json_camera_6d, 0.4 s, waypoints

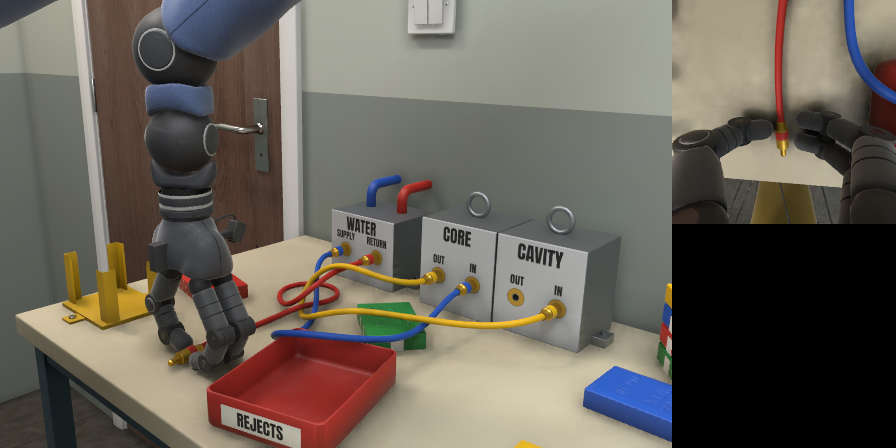R -168 160 789, 0 96 27, 75 17 -64, 25, tips 0 -25 158, 15 23 159, -15 24 159. Camera 362, 0 -97 -26
{"arm": {"position": [-0.168, 0.160, 0.789], "rotation": [0.659, -0.203, 0.724, 0.752, 0.174, -0.635], "gripper": 0.025, "thumb": [0.000, -0.025, 0.158], "index": [0.015, 0.023, 0.159], "middle": [-0.015, 0.024, 0.159]}}

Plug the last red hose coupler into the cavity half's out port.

{"arm": {"position": [-0.168, 0.163, 0.790], "rotation": [0.661, -0.203, 0.722, 0.750, 0.175, -0.637], "gripper": 0.017, "thumb": [0.000, -0.020, 0.159], "index": [0.015, 0.019, 0.160], "middle": [-0.015, 0.020, 0.160]}}
